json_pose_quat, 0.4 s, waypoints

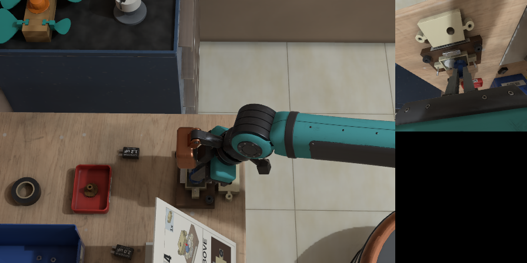R 724 -168 68, 50 -3 -86, 5 100 0, 10. Camera 719 407 1363, 0 -46 -89, -100 3 -2
{"arm": {"position": [0.724, -0.168, 0.068], "rotation": [0.260, 0.026, 0.965, -0.007], "gripper": 0.010}}

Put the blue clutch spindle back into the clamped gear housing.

{"arm": {"position": [0.723, -0.168, 0.063], "rotation": [0.261, 0.026, 0.965, -0.007], "gripper": 0.000}}
